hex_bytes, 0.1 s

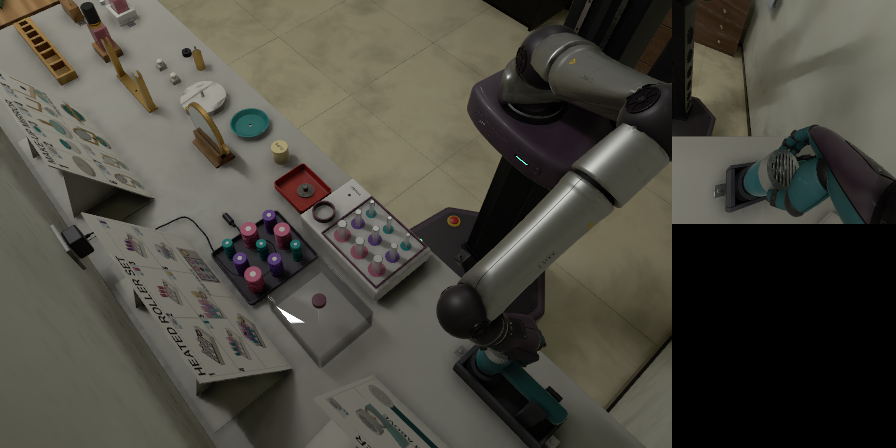R 281 891 300, 0 100 0, 100 0 5, 50, tips 15 15 124, 24 80 125, 5 80 125, -10 40 60, -21 39 55. Base. Camera 1067, -1 85 53, 100 2 0

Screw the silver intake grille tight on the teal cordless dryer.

801802805803803A65A117FA7D281A80281B80D80681280D8008008007FE8067F0800800800
